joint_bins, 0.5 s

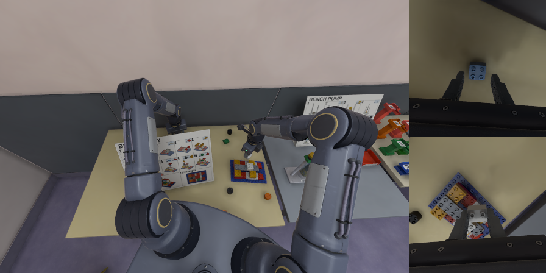R joints -18 61 -1 85 -27 43 -29, 513 -41 109, 0 -1 -100, 92 -39 0, 31. L joints 20 57 -7 78 -19 39 31, 523 381 47, 0 -1 -100, 63 -77 1, 46. Torso joints 583. Base. Camera 43 27 828, 55 21 -81, 35 -94 0

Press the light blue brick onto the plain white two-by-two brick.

159 105 144 169 91 113 33 48 128 128 128 128 128 128 128 107 128 128 128 128
